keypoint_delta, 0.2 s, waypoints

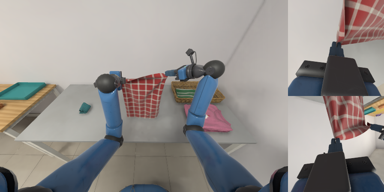R 140 277 507, -63 42 65, -72 -1 -70, 2. L -141 317 507, 1 47 88, 0 88 -47, 3. Base. Head 0 42. Camera 1601, 0 67 74, 100 0 0

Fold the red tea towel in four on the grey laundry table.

R499500501504500504498501497 L499501502499496501499504497 B445501499
